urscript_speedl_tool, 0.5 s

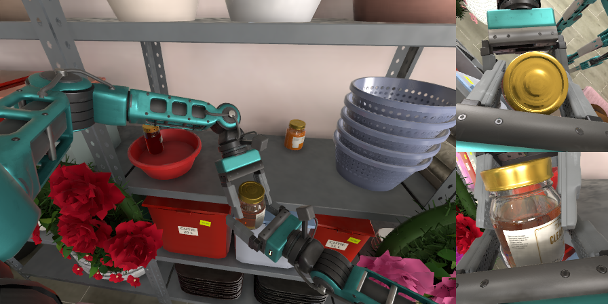R 42 397 335, -71 1 70, 70 0 71, 91. L 56 366 320, 31 78 -55, -87 0 -50, 69. Camera 1355, 0 56 83, 100 0 0

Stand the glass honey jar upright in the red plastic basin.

speedl(in_tool([0.000, 0.000, -0.023, 0.00, 0.00, 0.00]), a=5) # right
rq_move(0) # right
speedl(in_tool([-0.001, 0.001, -0.002, 0.01, 0.00, -0.02]), a=5) # left
rq_move(94) # left
